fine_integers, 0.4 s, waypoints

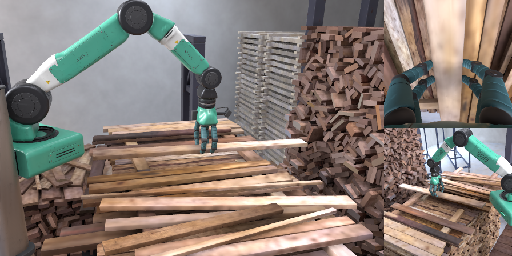R 471 -365 115, 1 3 -100, -72 -69 -2, 53, tips 18 -36 146, 18 34 146, -18 34 146, -18 -35 146. Camera -522 -881 542, 83 47 -31, 50 -86 2
47053,-36502,11499,-28631,12201,78,5311,1841,-3552,14616,1842,3359,14593,-1842,3416,14595,-1842,-3508,14614

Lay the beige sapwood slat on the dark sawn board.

53960,-23377,10304,-28700,12077,-81,3902,1840,-877,13829,1842,-439,13192,-1842,-483,13097,-1842,382,13218
